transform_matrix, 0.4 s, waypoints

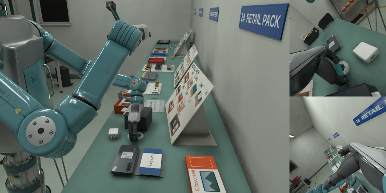R 453 -41 460, -40 90 -16, 91 41 4, 96, tips 15 -12 123, 21 106 124, 4 106 125. L 475 38 19, 1 0 -100, 17 98 0, 63, tips 15 -8 125, 21 -86 126, 4 -86 125. Base. Camera 410 -817 537, 13 92 -37, 99 -14 -1
right matrix: -0.103 0.910 -0.401 0.453 0.133 0.412 0.902 -0.041 0.986 0.039 -0.163 0.460; gripper: 0.096; thumb: 0.015 -0.012 0.123; index: 0.021 0.106 0.124; middle: 0.004 0.106 0.125
left matrix: -0.985 0.174 0.008 0.475 0.174 0.985 -0.003 0.038 -0.008 -0.002 -1.000 0.019; gripper: 0.063; thumb: 0.015 -0.008 0.125; index: 0.021 -0.086 0.126; middle: 0.004 -0.086 0.125
base: 0.000 0.000 0.000

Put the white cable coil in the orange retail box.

left matrix: -0.985 0.174 0.008 0.476 0.174 0.985 -0.003 0.038 -0.008 -0.002 -1.000 0.014
